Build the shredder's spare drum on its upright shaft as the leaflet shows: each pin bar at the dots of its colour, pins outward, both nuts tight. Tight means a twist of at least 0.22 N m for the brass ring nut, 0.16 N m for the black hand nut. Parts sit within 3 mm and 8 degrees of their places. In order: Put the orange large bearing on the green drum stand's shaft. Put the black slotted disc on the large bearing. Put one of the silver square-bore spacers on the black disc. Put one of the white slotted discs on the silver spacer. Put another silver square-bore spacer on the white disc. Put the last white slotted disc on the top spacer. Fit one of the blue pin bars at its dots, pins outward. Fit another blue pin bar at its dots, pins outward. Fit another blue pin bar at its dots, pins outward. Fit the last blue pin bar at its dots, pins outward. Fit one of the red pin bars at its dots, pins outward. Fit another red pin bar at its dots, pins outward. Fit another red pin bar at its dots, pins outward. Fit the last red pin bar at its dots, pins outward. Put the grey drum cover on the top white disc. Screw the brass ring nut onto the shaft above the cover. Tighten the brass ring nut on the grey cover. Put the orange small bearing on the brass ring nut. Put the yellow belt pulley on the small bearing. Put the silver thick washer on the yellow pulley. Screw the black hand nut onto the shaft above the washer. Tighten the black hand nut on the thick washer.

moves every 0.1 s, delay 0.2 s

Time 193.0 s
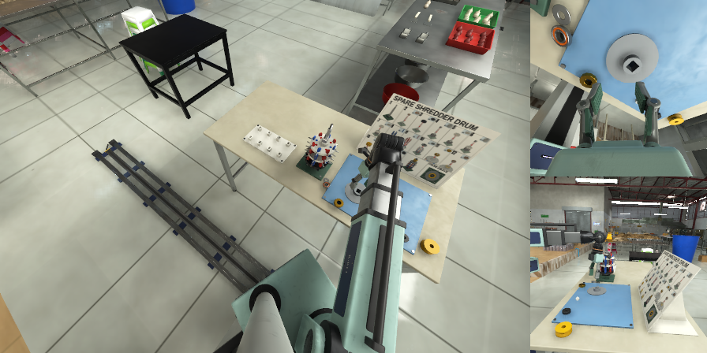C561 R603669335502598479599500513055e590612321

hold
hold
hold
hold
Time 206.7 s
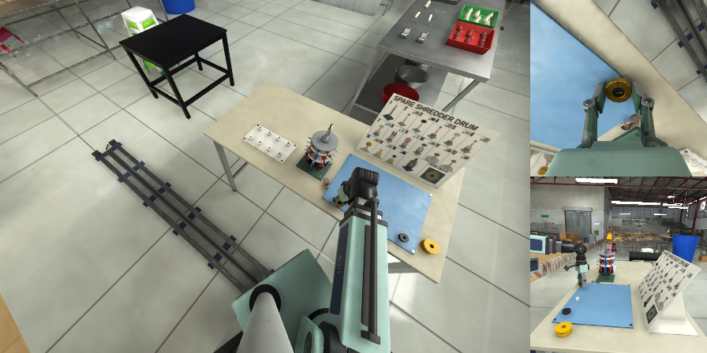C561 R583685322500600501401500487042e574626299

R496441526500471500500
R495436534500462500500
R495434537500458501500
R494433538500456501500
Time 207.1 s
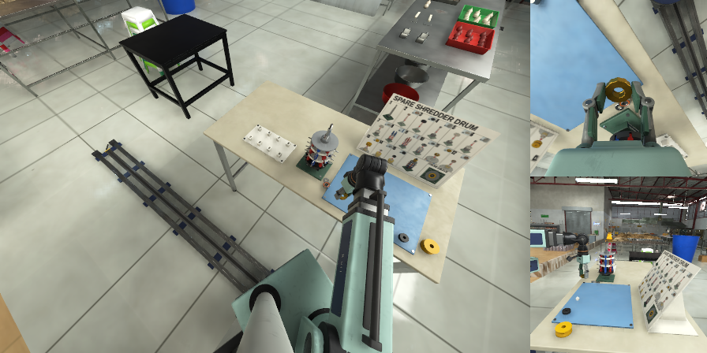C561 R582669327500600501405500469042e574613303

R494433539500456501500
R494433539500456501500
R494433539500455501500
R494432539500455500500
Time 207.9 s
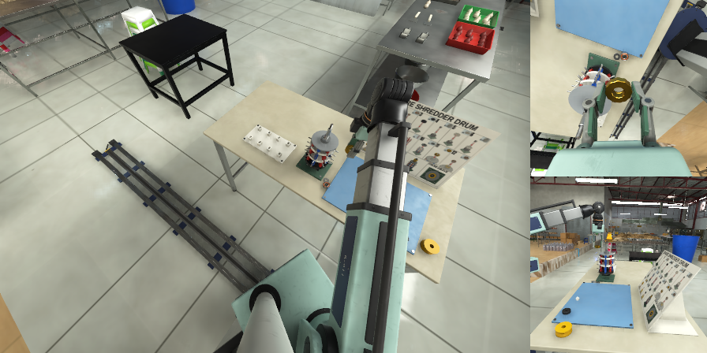C561 R578623353498600500479500402042e573574330

R472481544500456501500
R465504542500459500500
R466517537500465500500
R476520524500477500500
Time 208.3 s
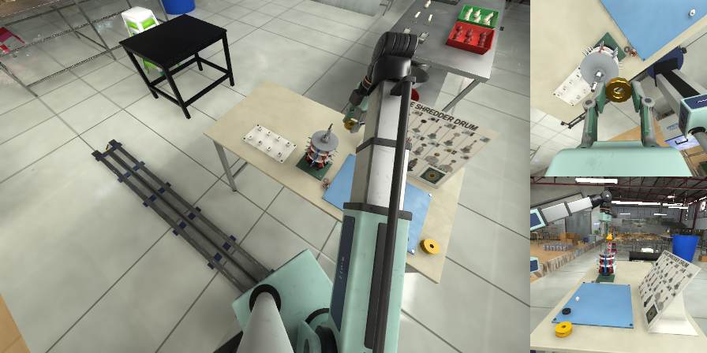C561 R572608368498600498532498405042e569560346

R488516512
R496509503
hold
hold
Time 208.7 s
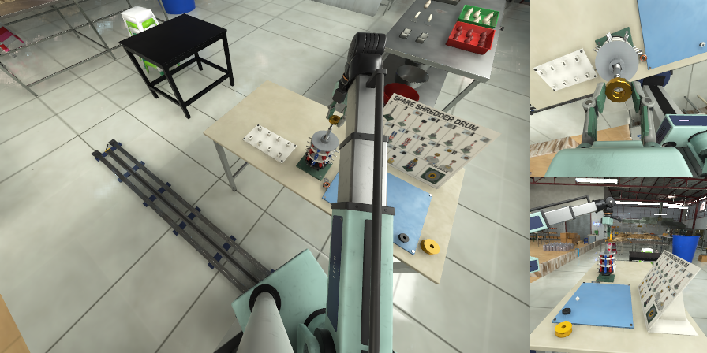C561 R564614377499600497560498420042e561565355

hold
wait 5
R500504500501500501500
R500510500501500502500
R500517500
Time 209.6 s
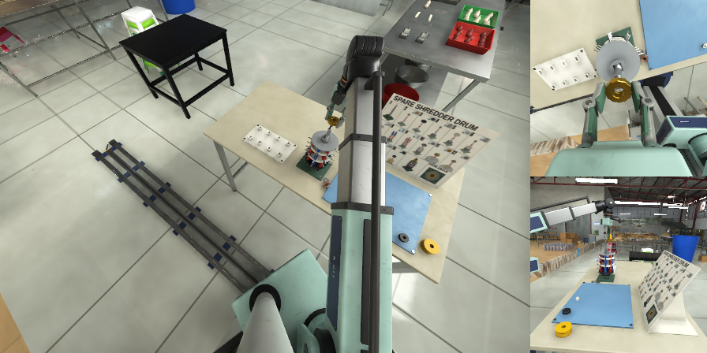C561 R563615377499600497561498421042e560566355

R500522500
R500526500
R500527500
R500524500
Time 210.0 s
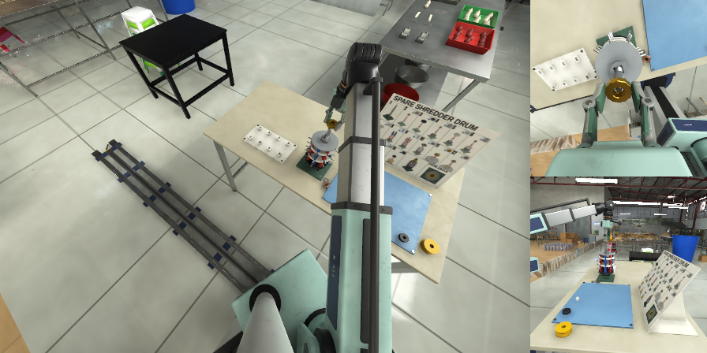C561 R563619377497600498561500420042e561570355

R500520499
R500512500
R500506500
hold
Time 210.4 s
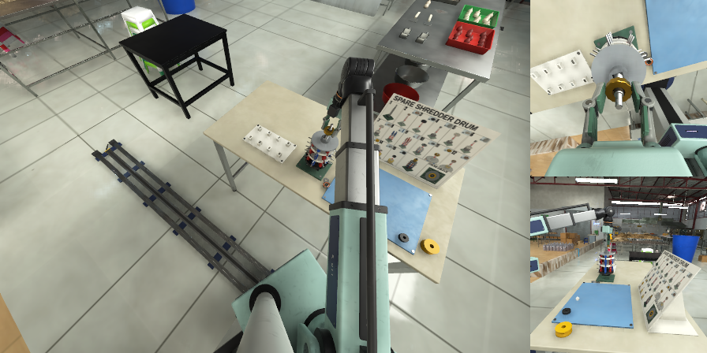C561 R563628377497600498561500421042e561578354

hold
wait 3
R500501500
R500502500
R500504500
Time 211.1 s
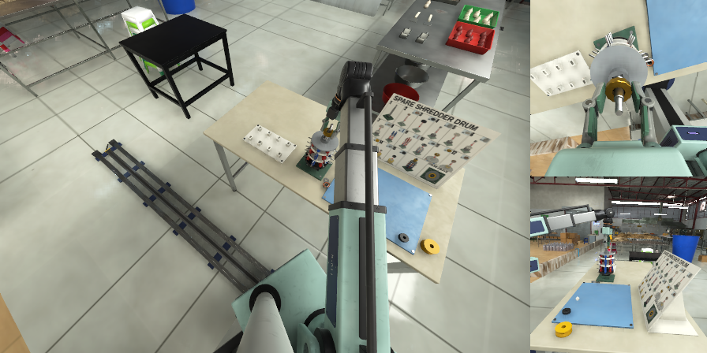C561 R563630377497600498561500421042e561579354

R500505499
R500506499
R500506500
R500506500
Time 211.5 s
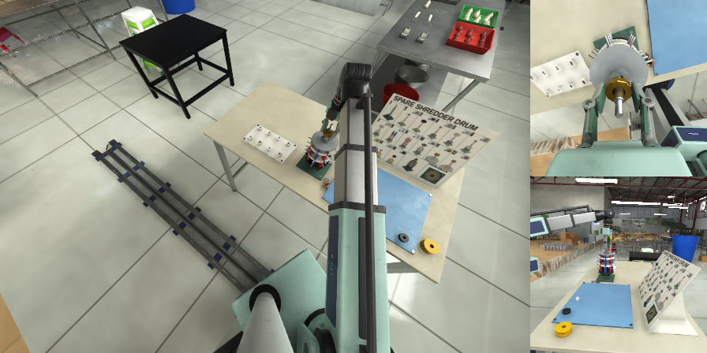C561 R563631377497600498561500421042e561580354

R500506500
R500505500
R500503500
hold
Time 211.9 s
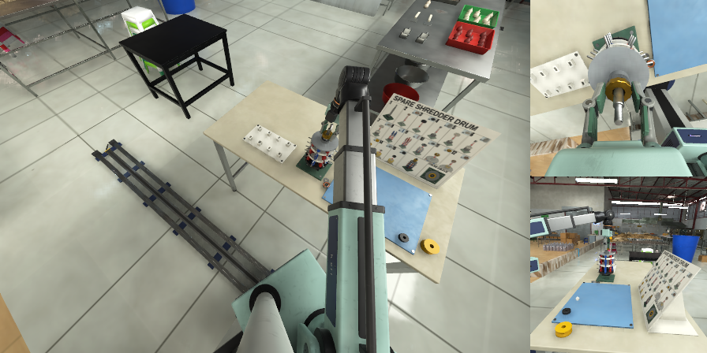C561 R563633377497600498561500421042e561582354

hold
hold
R500501500500522500500
R500501500500545500500
R500501500500562500500
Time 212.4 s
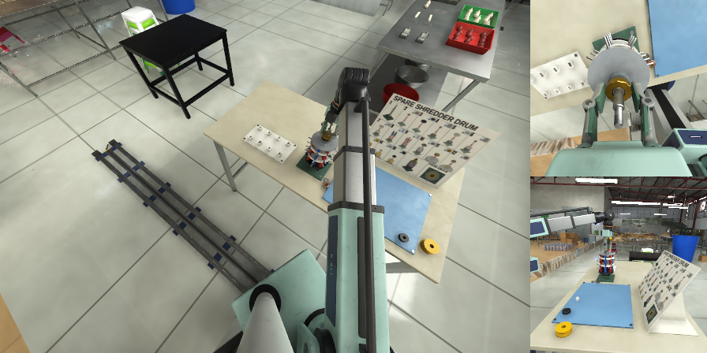C561 R563634377497600498561500421042e561583354

R500501500500567500500
R500501500500568500500
R500501500500568500500
R499501500500568500500
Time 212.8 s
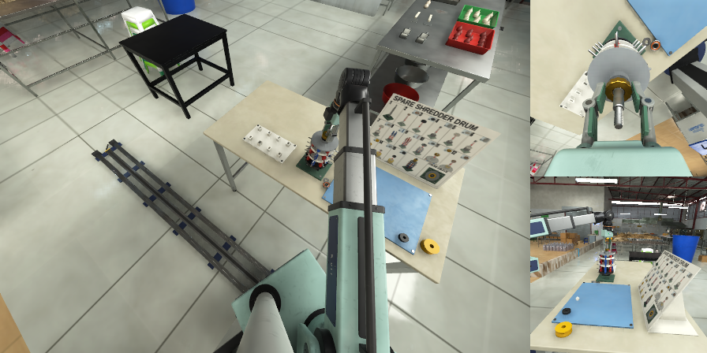C561 R563634377497600500504500400042e561583353

R499501500500568500500
R500501500500569500500
R500501500500569500500
R500501500500569500500
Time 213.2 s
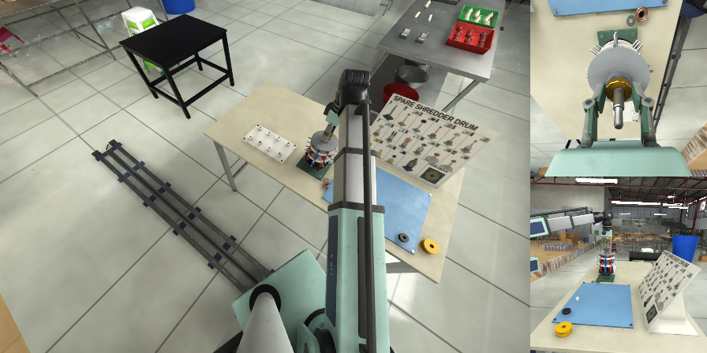C561 R563634377498600502430500428042e561583352

R500501501500568500500
R500501501500568500500
R500501501500568500500
R500501501500569500500
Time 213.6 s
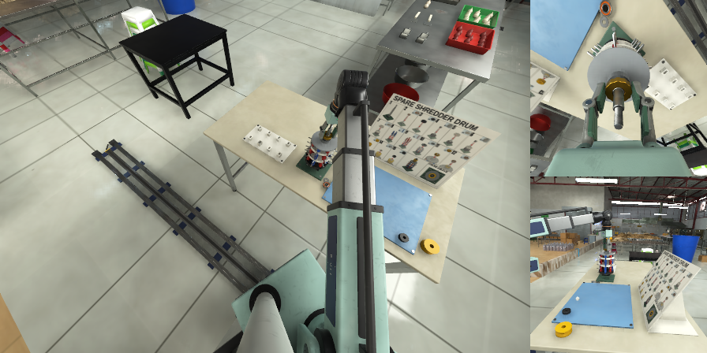C561 R563634377500600503400500502042e560583351

R500501501500569500500
R500501501500569500500
R500501501500568500500
R500501500500568500500
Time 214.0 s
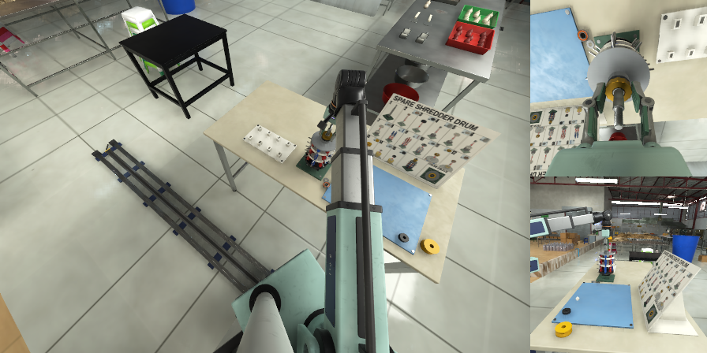C561 R563634377502600502433500574042e559583352

R500501500500568500500
R500501500500569500500
R500501500500569500500
R500501500500569500500
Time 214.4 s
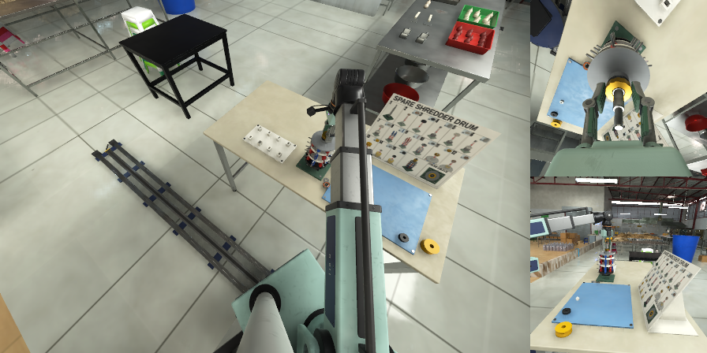C561 R563634377503600500508500600042e558583353

R500501500500568500500
R500501500500568500500
R500501500500565500500
R500501500500546500500
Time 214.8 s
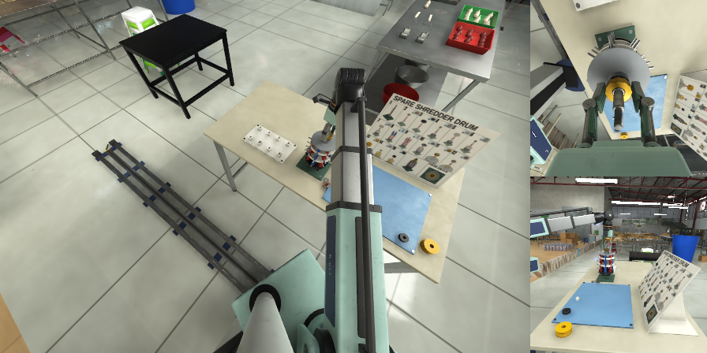C561 R563634377502600498579500562042e559583355

R500501500500524500500
hold
hold
hold
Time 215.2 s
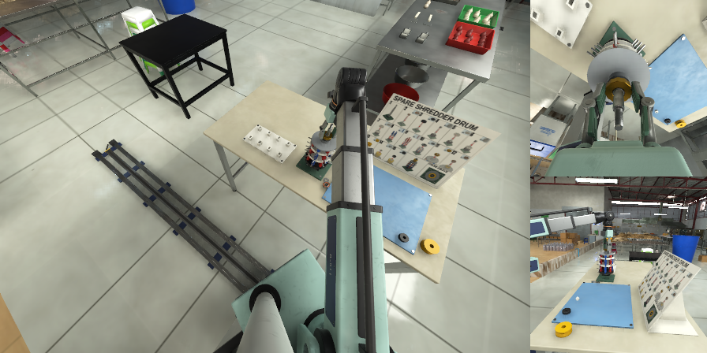C561 R563634377500600497600500508042e560583355

hold
R500500500500500500500
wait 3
R500500500500499500511
R500501500500495500500
R500501500500475500500
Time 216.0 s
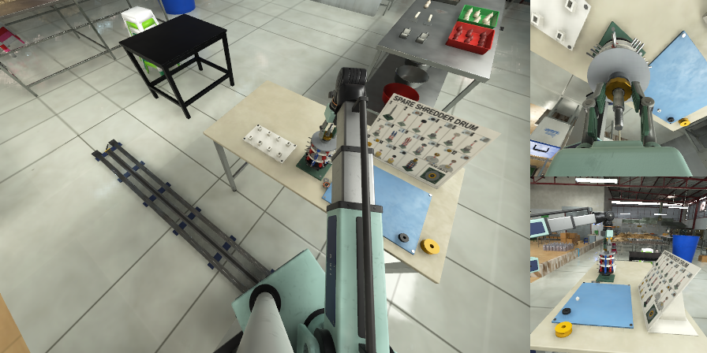C561 R563634377500600497600500505042e560583355

R500501500500453500500
R500500500501437500500
R501500500503431500500
R501500500503430500500
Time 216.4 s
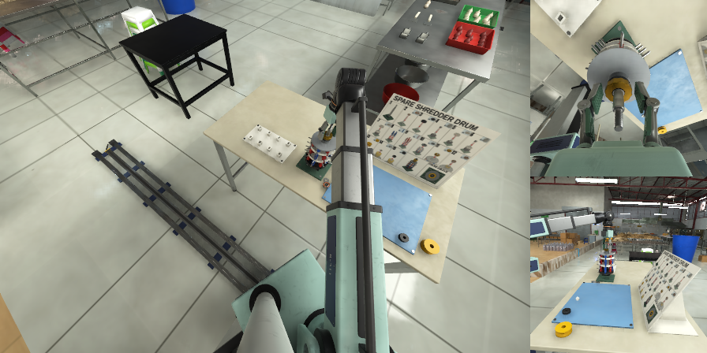C561 R563635377501600497592500539053e560583355

R500500500502429500500
R500500500501429500500
R500500500500429500500
R500500500500429500500
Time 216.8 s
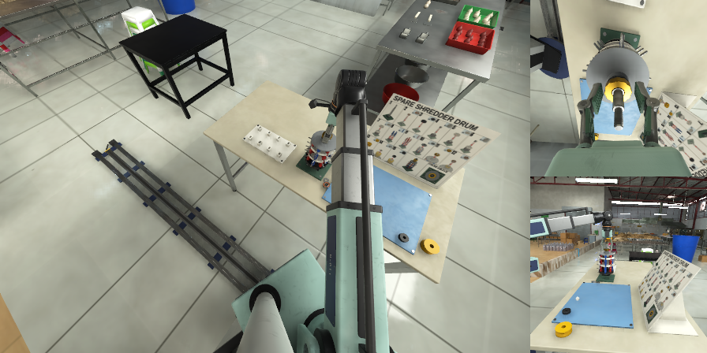C561 R563635377501600501533498595053e559583353

R500500500500429500500
R500500500500429500500
R500500500500429500500
R499500500500428500500
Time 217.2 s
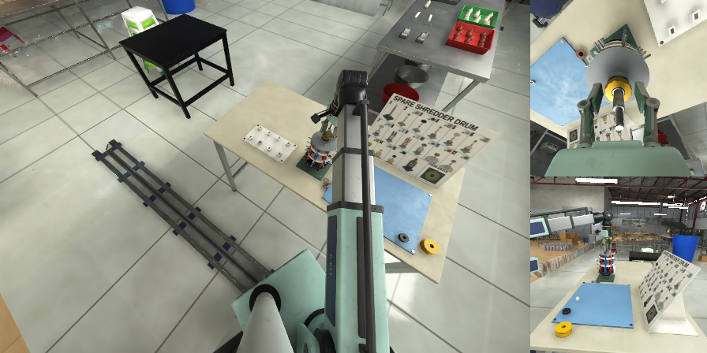C561 R563635377500600502451498587053e560583352

R499500500500428500500
R500500500500429500500
R500500500500429500500
R500500500500429500500
